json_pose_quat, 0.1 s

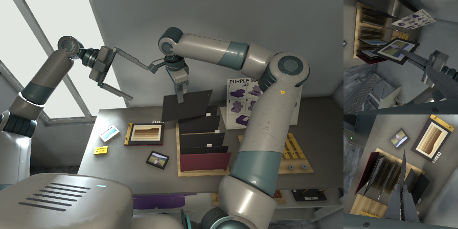R 589 -213 370, 2 -8 -100, 98 20 0, 4. L 608 -51 467, -27 -80 -53, 34 -59 73, 126. Base. Camera 19 -142 907, 67 -3 -74, -12 -99 -6
{"right": {"position": [0.589, -0.213, 0.370], "rotation": [0.030, 0.631, 0.775, -0.024], "gripper": 0.004}, "left": {"position": [0.608, -0.051, 0.467], "rotation": [0.441, 0.870, 0.093, -0.200], "gripper": 0.126}, "base": [0.000, 0.000, 0.000]}

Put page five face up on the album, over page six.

{"right": {"position": [0.574, -0.182, 0.417], "rotation": [-0.018, 0.452, 0.886, 0.102], "gripper": 0.000}, "left": {"position": [0.608, -0.052, 0.467], "rotation": [0.440, 0.870, 0.093, -0.200]}}
